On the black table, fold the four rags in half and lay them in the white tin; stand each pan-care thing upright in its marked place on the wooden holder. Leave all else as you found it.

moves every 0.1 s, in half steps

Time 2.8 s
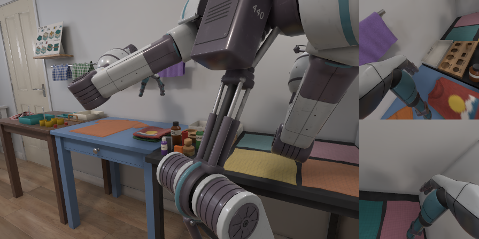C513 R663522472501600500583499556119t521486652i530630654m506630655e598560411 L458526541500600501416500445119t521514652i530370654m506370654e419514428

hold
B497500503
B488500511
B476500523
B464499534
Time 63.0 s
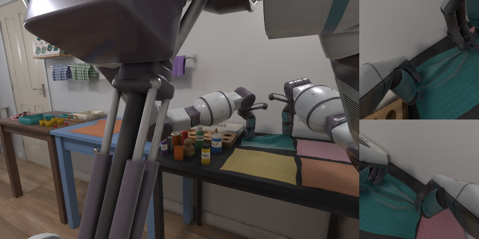C513 R634573485500600500546500589000t522551652i531568654m506563653e618551352 L593584505500600500455500411026t521466653i530419654m506418655e476549439

L500506500
L500506500
L500508500
hold
L499508499m499500500
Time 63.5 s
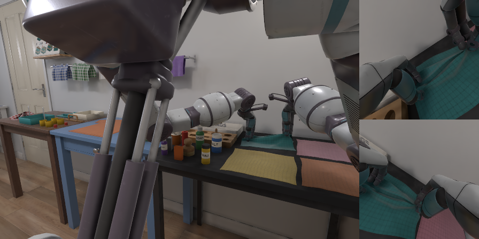C513 R634573485500600500546500589000t522551652i531568654m506563653e618551352 L593585505500600500455500411026t521466653i530419654m506419654e476549439

L499508499500500500500
Lt500500501
hold
Lt501497500i500502500m500501500
Lt501495499i500504500m501502500
Lt501497499i500503500
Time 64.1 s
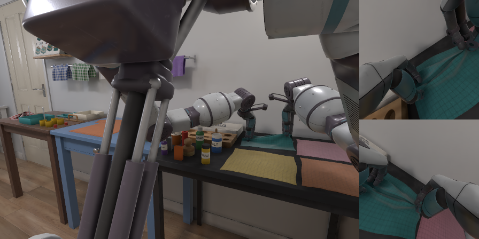C513 R634573485500600500546500589000t522551652i531568654m506563653e618551352 L593585505500600500455501411022t521463653i530420655m506420654e476550439

hold
Lm500501500
Lt500501501
Li500500499
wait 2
Li500500501
Lt500502500
hold
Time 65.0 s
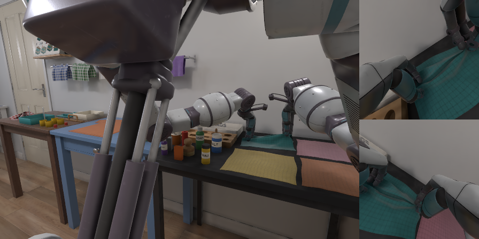C513 R634573485500600500546500589000t522551652i531568654m506563653e618551352 L593585505501600501455501411019t522461653i530422654m506421654e476550439

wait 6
Lt500497500i500503500m500502500
L500506500501500501500t501488497i500508498m500505499
Lt502478493i499515495m500508497
L499506499500500500500t503475491i499518494m500509497
hold
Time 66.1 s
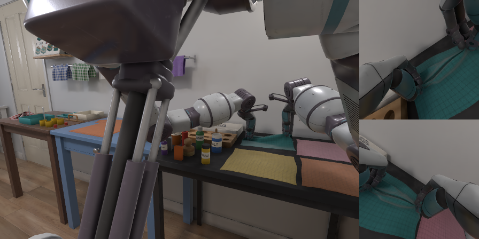C513 R634573485500600500546500589000t522551652i531568654m506563653e618551352 L594585505500600502455502411000t523449649i529430652m506427652e475550438

Li500512496m500504499
L499504501t502484493i500514495m500504499
Lt502483493m500504499
Li500515494m500504499
Lt502482493m500504499
Li499515494
Lt501481493m501504499
Li499516494
